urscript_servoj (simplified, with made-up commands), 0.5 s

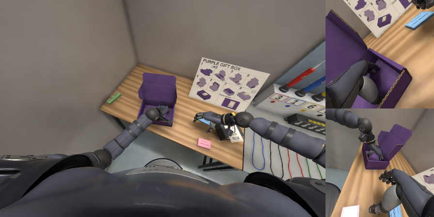R joints 32 69 -69 111 89 -28 -22, 387 -205 106, -13 23 -96, 65 76 9, 80, tips 15 -1 125, 21 94 125, 4 94 125, -13 95 122, -27 93 108. L joints 10 12 -39 94 6 -58 16, 473 28 16, 0 0 -100, -90 44 0, 89, tips 15 5 124, 20 -99 126, 2 -99 124, -13 -100 122, -28 -100 105. Torso joints 827. Base. Head 5 59. Camera 117 7 723, 52 4 -86, 9 -100 0
right: servoj([0.5554, 1.1978, -1.2012, 1.9410, 1.5586, -0.4870, -0.3902])
right: rq_move(42)
right: set_thumb([0.015, -0.001, 0.125])
right: set_index([0.021, 0.094, 0.125])
right: set_middle([0.004, 0.094, 0.125])
right: set_ring([-0.013, 0.095, 0.122])
right: set_little([-0.027, 0.093, 0.108])
left: servoj([0.1766, 0.2030, -0.6892, 1.6322, 0.0992, -1.0138, 0.2779])
left: rq_move(18)
left: set_thumb([0.015, 0.005, 0.124])
left: set_index([0.020, -0.099, 0.126])
left: set_middle([0.002, -0.099, 0.124])
left: set_ring([-0.013, -0.100, 0.122])
left: set_little([-0.028, -0.100, 0.105])
set_torso([0.827])
set_base([0.000, 0.000, 0.0000])
set_head([0.0868, 1.0267])

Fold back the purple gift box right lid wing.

right: servoj([0.4879, 1.3220, -1.2567, 2.0662, 1.5465, -0.5615, -0.9479])
right: rq_move(12)
right: set_thumb([0.015, -0.006, 0.125])
right: set_index([0.021, 0.100, 0.125])
right: set_middle([0.004, 0.099, 0.125])
right: set_ring([-0.013, 0.101, 0.122])
right: set_little([-0.028, 0.100, 0.104])
left: servoj([0.2106, 0.1877, -0.7762, 1.6010, 0.0484, -1.0354, 0.4049])
left: rq_move(19)
left: set_index([0.021, -0.099, 0.126])
left: set_middle([0.004, -0.099, 0.125])
set_base([0.000, 0.000, 0.0001])
